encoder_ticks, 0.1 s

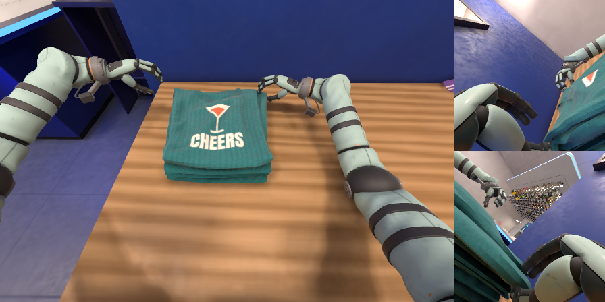R joints 69 29 -1 54 123 -80 -46, 722 -128 891, 27 66 -71, 26 66 71, 22, tips 13 24 103, 18 57 105, 3 60 105. L joints 72 59 -31 64 157 -74 -47, 678 217 954, 22 -61 -76, -26 72 -65, 34, tips 13 -15 104, 18 -62 105, 4 -63 105. Torso joints 124. Base. Head 0 36. Camera 233 1 1217, 60 0 -80, 0 -100 0
2837,2378,2034,2661,3443,1133,1528,22,13,24,103,18,57,105,3,60,105,2872,2724,1690,2781,3830,1211,1512,34,13,-15,104,18,-62,105,4,-63,105,124,0,0,2048,2048,2458

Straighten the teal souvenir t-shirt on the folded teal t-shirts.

2840,2377,2033,2660,3441,1134,1529,19,13,24,105,18,54,105,3,55,105,2872,2724,1690,2781,3830,1211,1512,34,13,-15,105,18,-62,105,4,-62,105,124,0,0,2048,2048,2459
